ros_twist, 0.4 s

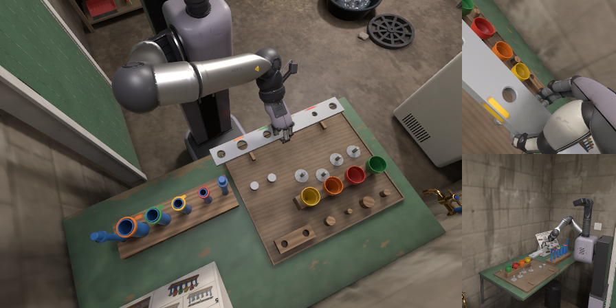R 401 57 245, 0 0 -100, 100 -9 0, 46, tips 12 9 104, 20 68 105, 6 68 105, -8 30 54. Base. Camera 616 -201 869, -33 15 -93, 49 87 -3

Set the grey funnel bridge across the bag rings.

twist: {linear: {x: 0.064, y: -0.229, z: 0.006}, angular: {x: 0.01, y: 0.00, z: 0.00}}
gripper: {position: 0.031}
thumb: {thumb_x: 0.000, thumb_y: 0.000, thumb_z: 0.000}
index: {index_x: 0.000, index_y: 0.000, index_z: 0.000}
middle: {middle_x: 0.000, middle_y: 0.000, middle_z: 0.000}
ring: {ring_x: 0.000, ring_y: 0.000, ring_z: 0.000}
cmd_vel: {linear: {x: 0.000, y: 0.000}, angular: {z: 0.000}}
